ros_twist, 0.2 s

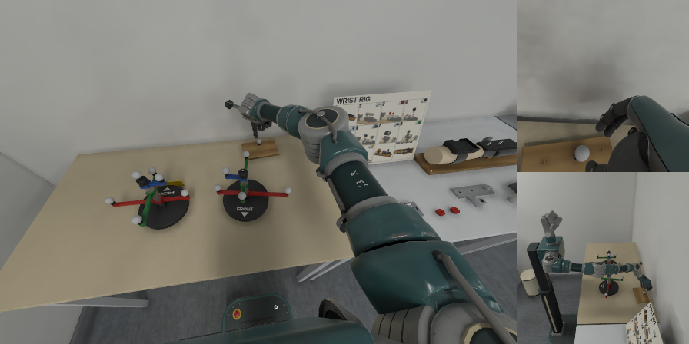R 780 -106 92, 1 0 -100, 85 -53 1, 40, tips 15 19 124, 23 74 125, 7 75 125, -10 40 66, -21 39 59. Base. Head -8 52. Camera 130 -13 632, 61 -8 -79, -14 -99 0

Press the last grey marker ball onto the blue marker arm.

twist: {linear: {x: -0.001, y: -0.004, z: -0.108}, angular: {x: -0.03, y: 0.06, z: 0.00}}
gripper: {position: 0.040}
thumb: {thumb_x: 0.000, thumb_y: 0.000, thumb_z: 0.000}
index: {index_x: 0.000, index_y: 0.000, index_z: 0.000}
middle: {middle_x: 0.000, middle_y: 0.000, middle_z: 0.000}
ring: {ring_x: 0.000, ring_y: 0.000, ring_z: 0.000}
little: {little_x: 0.000, little_y: 0.000, little_z: 0.000}
cmd_vel: {linear: {x: 0.000, y: 0.000}, angular: {z: 0.00}}
head: {pan: 0.00, tilt: 0.00}
